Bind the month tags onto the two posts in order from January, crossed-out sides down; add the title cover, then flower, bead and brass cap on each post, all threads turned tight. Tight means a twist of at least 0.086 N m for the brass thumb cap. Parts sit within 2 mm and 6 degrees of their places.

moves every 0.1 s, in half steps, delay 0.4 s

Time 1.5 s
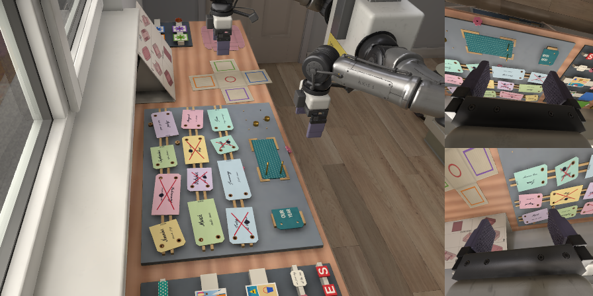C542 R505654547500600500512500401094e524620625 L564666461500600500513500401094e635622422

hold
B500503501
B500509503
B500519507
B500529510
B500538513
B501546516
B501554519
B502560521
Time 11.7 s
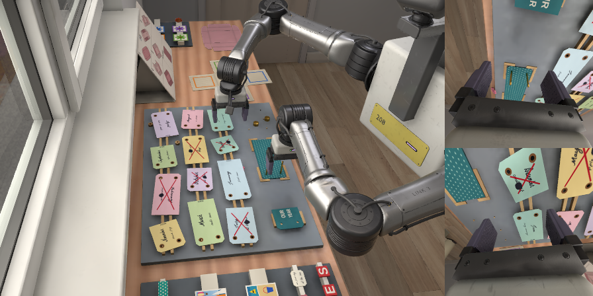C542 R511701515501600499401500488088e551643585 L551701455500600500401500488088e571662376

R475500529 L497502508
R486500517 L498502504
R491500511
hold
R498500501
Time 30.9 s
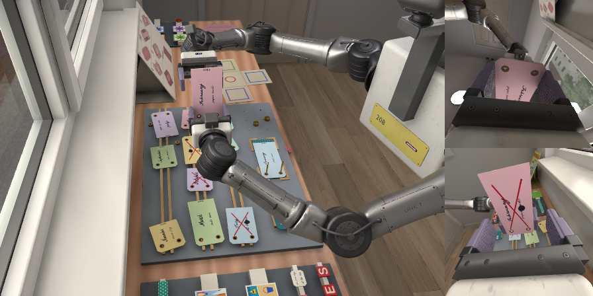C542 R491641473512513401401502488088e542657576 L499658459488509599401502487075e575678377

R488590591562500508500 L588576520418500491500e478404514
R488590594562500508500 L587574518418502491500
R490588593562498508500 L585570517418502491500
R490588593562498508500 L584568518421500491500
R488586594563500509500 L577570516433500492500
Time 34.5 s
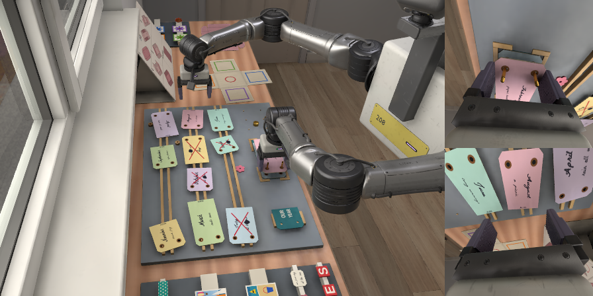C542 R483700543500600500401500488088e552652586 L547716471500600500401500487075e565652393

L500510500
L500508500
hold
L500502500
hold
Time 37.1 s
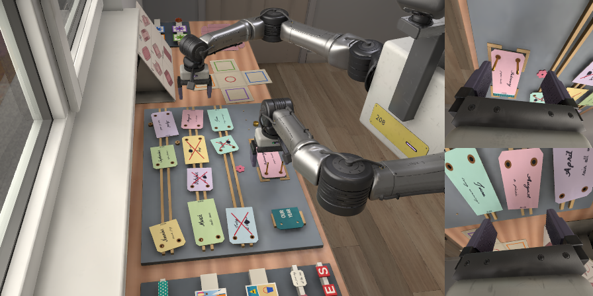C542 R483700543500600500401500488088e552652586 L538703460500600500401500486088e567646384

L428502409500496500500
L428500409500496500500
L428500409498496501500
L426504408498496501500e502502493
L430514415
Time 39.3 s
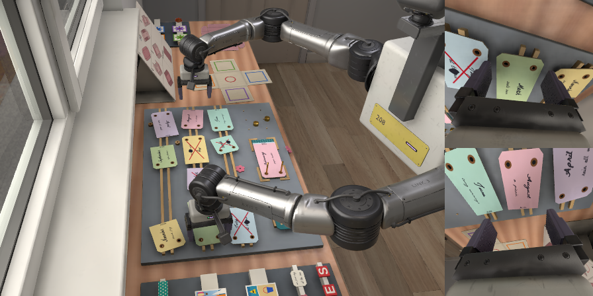C542 R483700543500600500401500488088e552652586 L498718408500600500403500478081e571657374

hold
hold
L499500498500500500489
hold
L500500500
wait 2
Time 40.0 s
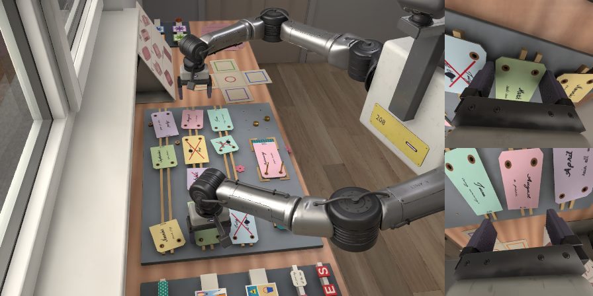C542 R483700543500600500401500488088e552652586 L498720408500600500403500478080e571658375

hold
L500482500e502482496
L501450502
L510426515
L530424538500502500500
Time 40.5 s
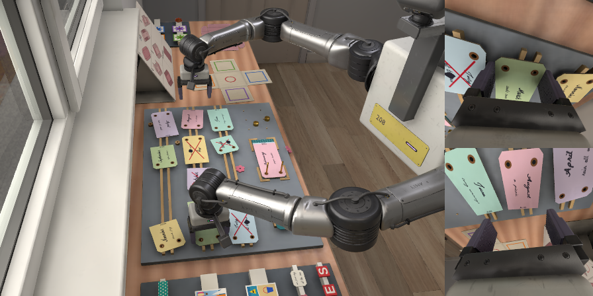C542 R483700543500600500401500488088e552652586 L498720408500600500403500478075e571658375

L549444561500504500500
L562472576500504500500e502474490
L568492586500504500500e500484500
L570500588502504499500e497492508
L568500589502504499500e495496515
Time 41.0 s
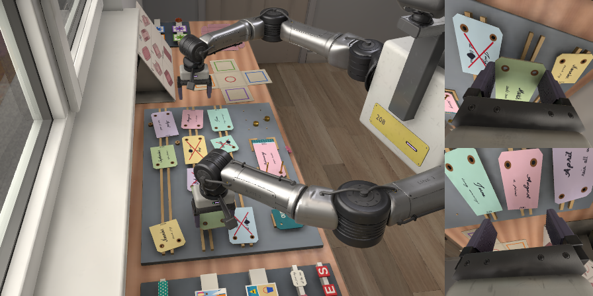C542 R483700542500600500401500488088e552652586 L502705413499600500402499478075e571650372

L569500591e491496523
L571500589500504500500e488496532
L570500588e486496539
L568500586502504499500e485494544
L567500588502504499500e485500550
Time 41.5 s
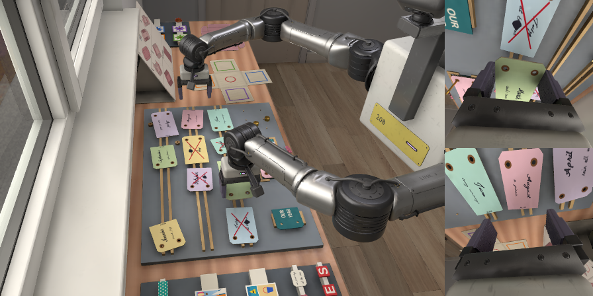C542 R483700543500600500401500488088e552652586 L521703438499600500402499482075e570646373

L566504583500504500500e486502551
L562506579500504500500
L549512563
L532518541
L518516521
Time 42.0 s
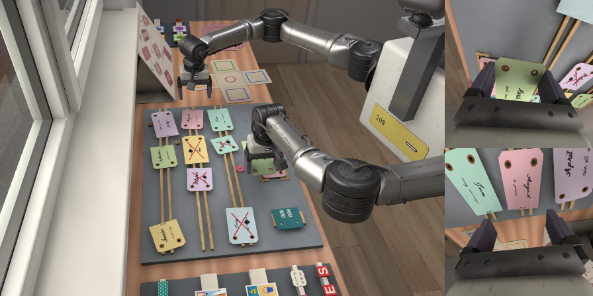C542 R483700543500600500401500488088e552652586 L537703458499600500401500485075e567645382

L506508508
L501502502500502500500
L499500498
hold
L499502498
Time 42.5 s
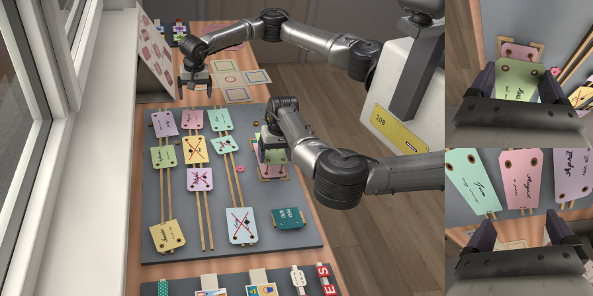C542 R483700543500600500401500488088e552652586 L547707471499600500401500486075e565647392

L500504500
L500506500
L500508500
L500512500
L500512500
L500510500
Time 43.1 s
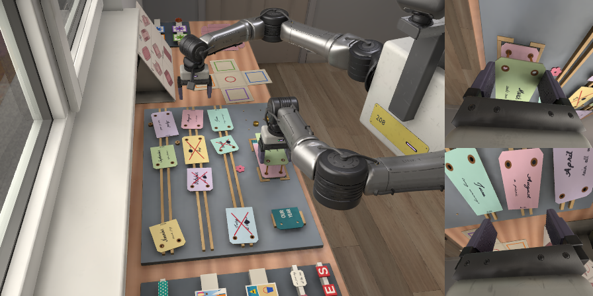C542 R483700543500600500401500488088e552652586 L547707471500600500401500487075e565647392

L500510500
L500512500
L500500500
hold
hold
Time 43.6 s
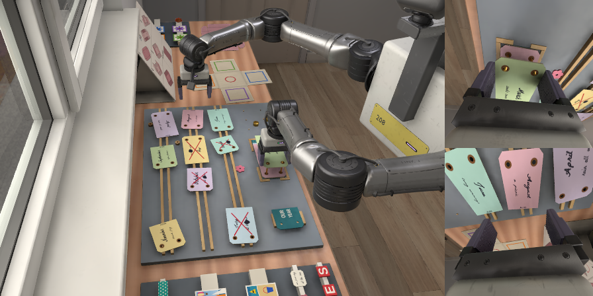C542 R483700543500600500401500488088e552652586 L547710471500600500401500487075e565649392

hold
hold
hold
hold
L500498503
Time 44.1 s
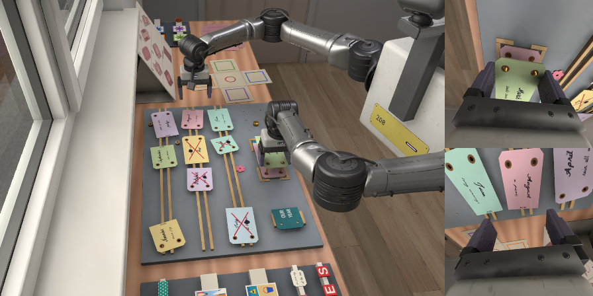C542 R483700543500600500401500488088e552652586 L547710471499600500401499487075e565649392

hold
L498502501
L500506500
L500510500
L500514500
L500500500
hold
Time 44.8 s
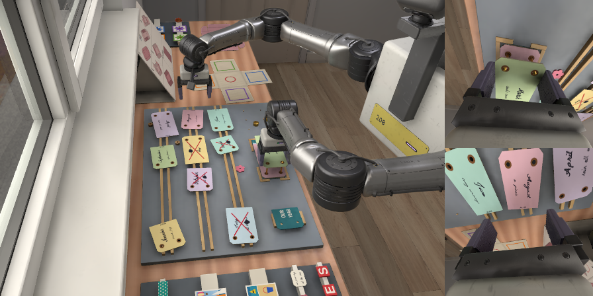C542 R483700543500600500401500488088e552652586 L547710471499600500401499487075e565649393

hold
hold
hold
hold
hold
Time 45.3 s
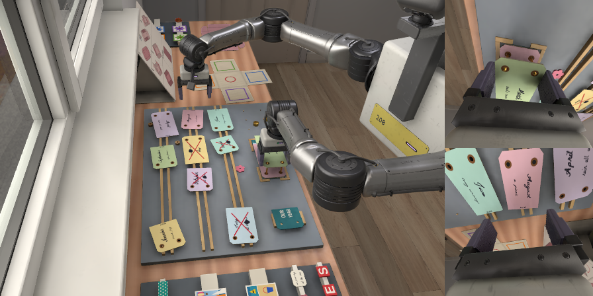C542 R483700543500600500401500488088e552652586 L547710471500600500401500487075e565649393

hold
L500502497
L502502499
L503500500
hold
L500500503
hold
L497500500
hold
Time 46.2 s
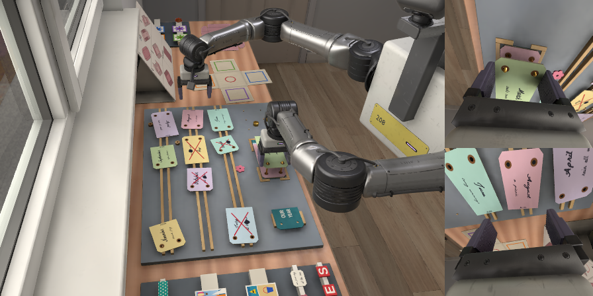C542 R483700543500600500401500488088e552652586 L547710471500600500401500487075e565649392

L500502500
L502506499
L502510499
L500512500
L500512500
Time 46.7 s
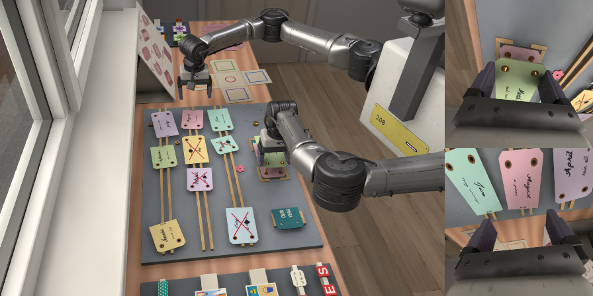C542 R483700543500600500401500488088e552652586 L547710471500600500401500487075e565649393

L500512500
L500512500
L500512500
L500510500
L500510500
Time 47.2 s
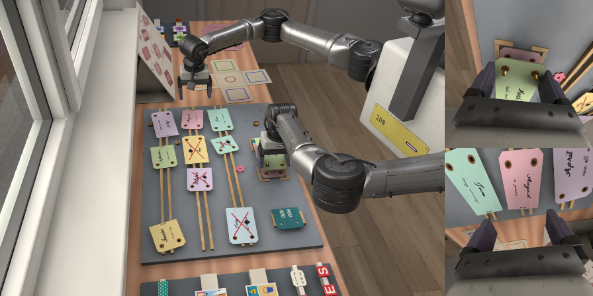C542 R483700543500600500401500488088e552652586 L547713471499600500401499487075e565651393

L500512500
L500512500
L500512500
L500512500
L500510500
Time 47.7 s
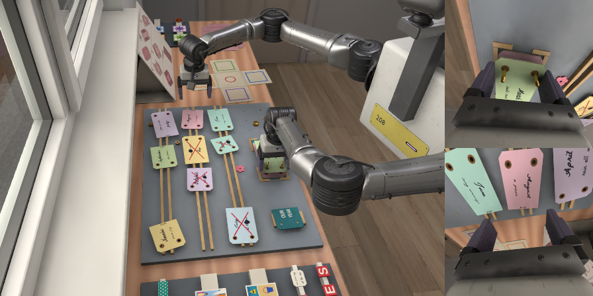C542 R483700543500600500401500488088e552652586 L547716471500600500401500487075e565653393

L500506500
hold
hold
L500500500500500500513
hold
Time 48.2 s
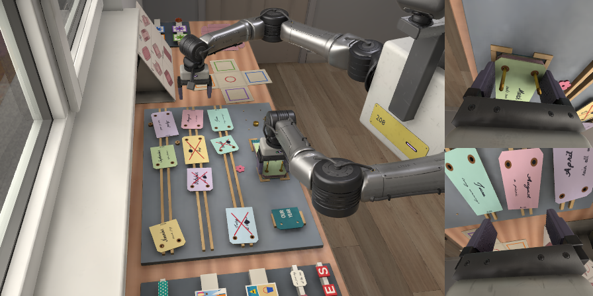C542 R483700543500600500401500488088e552652586 L547719471500600500401500487075e565655393

hold
hold
hold
hold
hold
R493500498500520500500 L500476500
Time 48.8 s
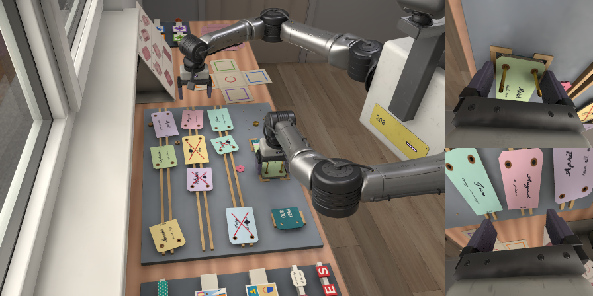C542 R483700543500600500401500488088e552652586 L547719471500600500401500487088e565655393

R484502493500550500500 L500442500
R474504488500576500500 L490424482
R469506485500594500500 L476428457
R467506483500602500500 L465448428e513464439
R466506482500604500500 L458474407e518474429
R466506485500604500500e473502471 L451492397
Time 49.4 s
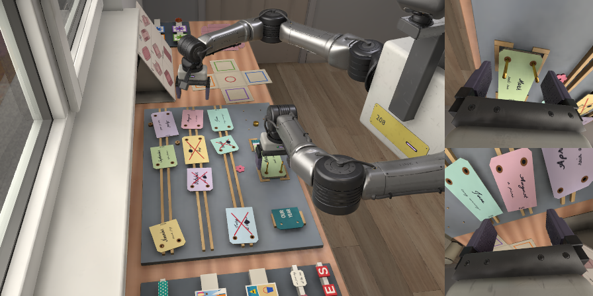C542 R481700542500600500401500511088e551652585 L547711471499600500401499487088e565652393

R466506485500604500500 L450496395
R466502485501604502500 L449494397
R466506485501604502500 L449496397
R467508486500606500500 L449496394
R467512486500604500500 L450494395
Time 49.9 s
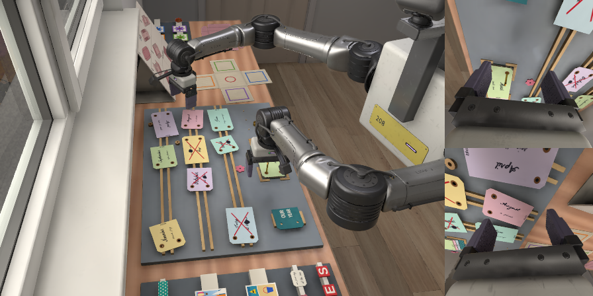C542 R471702537501600500457501590088e542654577 L535702446500600500401500487088e570644373

R466514485500604500500 L450494395
R464518486500604500500 L450494395e523498462
R467526486500600500500 L451496400e516494473
R470532486501592502500 L454496406
R475532490501574502500 L464498423
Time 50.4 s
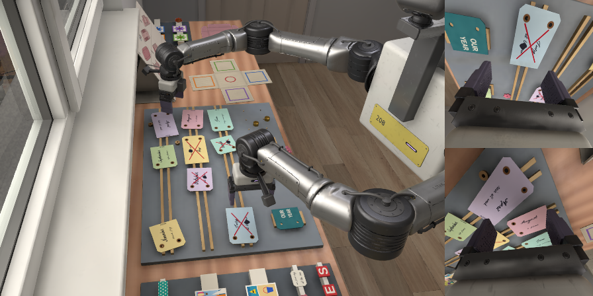C542 R462704533500600500548500588088e536656568 L522701419500600500401500487088e577645359

R484526493500554500500 L475498445
R492516497500530500500 L485498470500502500500
R497506500500512500500
hold
hold
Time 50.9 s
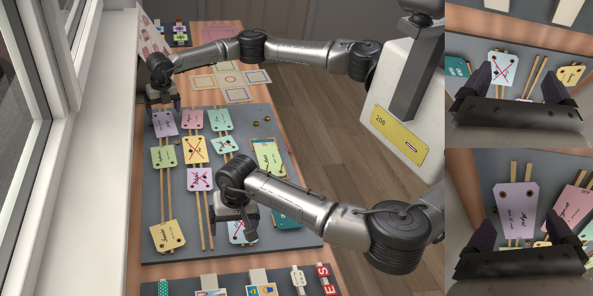C542 R455712530500600500595500532088e531660559 L511700397500600500401500487088e581645354

R500504500 L500500500
R500518500
R501534502
R503536500
R502528499
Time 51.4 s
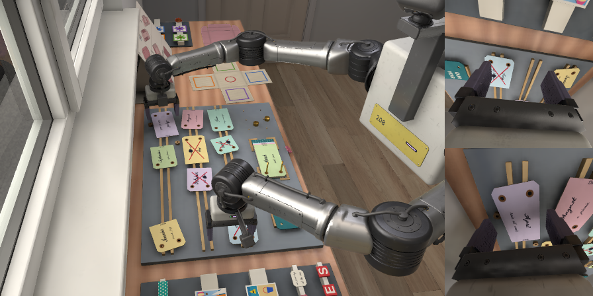C542 R455713530500600500596500527088e531660558 L511700396500600500401500488088e581645354

R500516500
hold
hold
R500500500500500500481
hold
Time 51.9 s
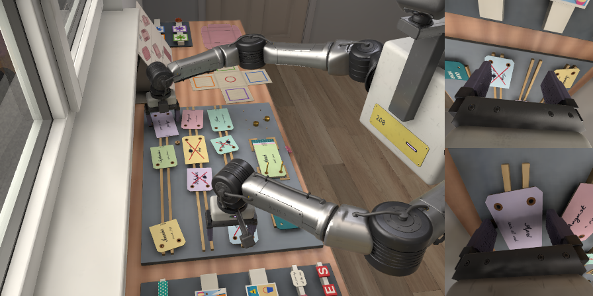C542 R455720530500600500596500527088e531663557 L511700395500600500401500488088e581645354

hold
hold
hold
hold
R500496500
R500468500
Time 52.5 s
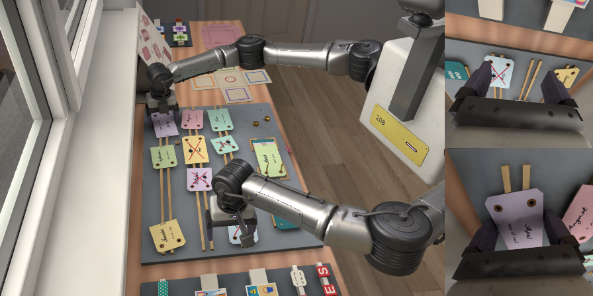C542 R455720530500600500596500527076e531663557 L511700395500600500401500488088e581645354

R503434497500498500500
R522416486500478500500
R546420474500456500500
R574448458500432500500
R592480448500416500500
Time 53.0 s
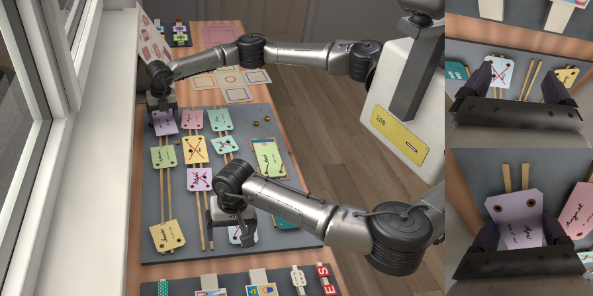C542 R455716530500600500596500527075e531662558 L511700395500600500401500488088e581645354

R601498440500406497500
R601504440500404497500e522494532
R601504440499404498500
R600504441499404498500
R601504440500404497500
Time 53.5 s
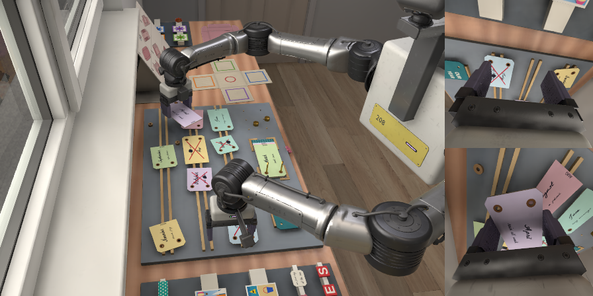C542 R474702519499600500562500578075e538657570 L511700396500600500401500488088e581645354

R603504439500404497500
R603504439499404498500
R601504440499404498500
R601504440499404498500e487502482
R601504440502404499500e481502474
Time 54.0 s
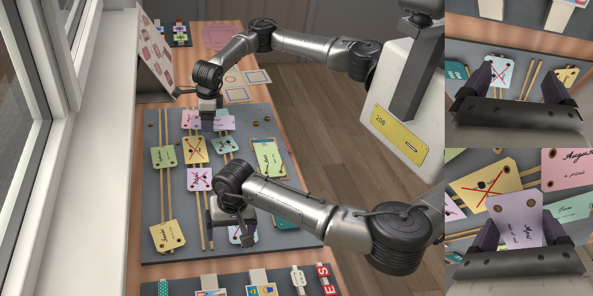C542 R500702504500600500482500598075e541656574 L511700395500600500401500488088e581645354

R601502440500406500500e477508467
R601504440499406498500e472510455
R595508442500410497500
R585512449500418497500
R564516461499440498500
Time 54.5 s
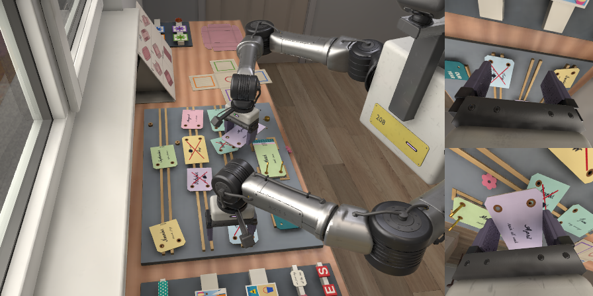C542 R526703489499600500414499550075e537658569 L511700395500600500401500488088e581645354

R542518475500462500500
R521514490500480500500
R506506498
hold
hold
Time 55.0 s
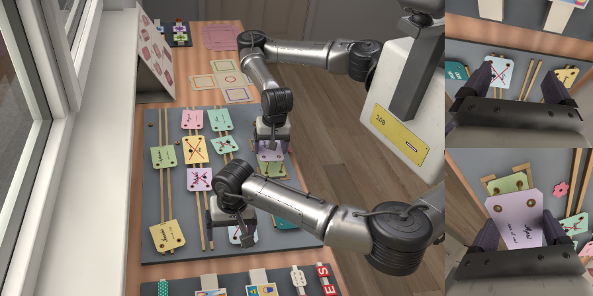C542 R545706477500600500400500492075e532661559 L511700395500600500401500488088e581645354

hold
R500502497
R500506497500502500500
R500510497
R500510500
R500512500
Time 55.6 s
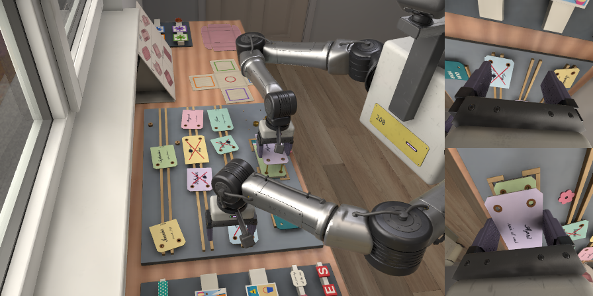C542 R546707477500600500401500487075e531662557 L511700395500600500401500488088e581645354

R498512501
R500512500
R500510500
R500512500
R500512500
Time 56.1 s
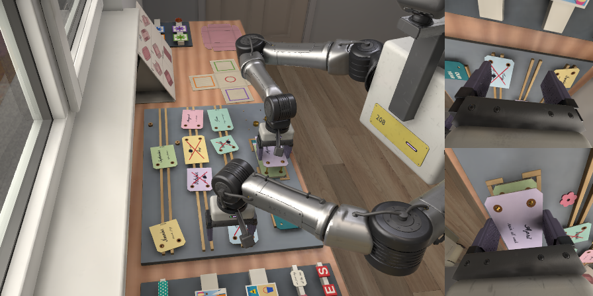C542 R546710476500600500401500487075e531664557 L511700395500600500401500488088e581645354

R500512500
R500510500
R500512500
R500512500
R500512500
